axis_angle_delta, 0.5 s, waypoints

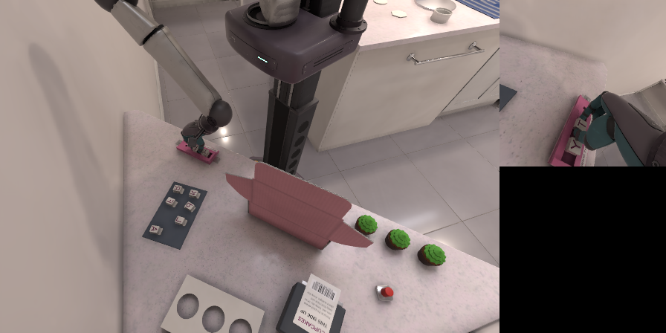R 326 -61 29, 0 0 -100, 38 -92 0, 7, tips 15 32 124, 15 62 125, 7 45 63, -10 43 56, -22 42 51. Base. Camera 513 475 693, -36 -44 -82, -78 63 1

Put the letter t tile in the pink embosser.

position: 0.0 0.0 -0.2; rotation: 0.04 -0.04 1.00 0.6; gripper: 1.5; thumb: 0.0 -0.6 0.0; index: 0.0 0.5 0.0; middle: 0.0 -0.1 0.1; ring: 0.0 0.0 0.0; little: 0.0 0.0 0.0
base: 0.0 0.0 0.0
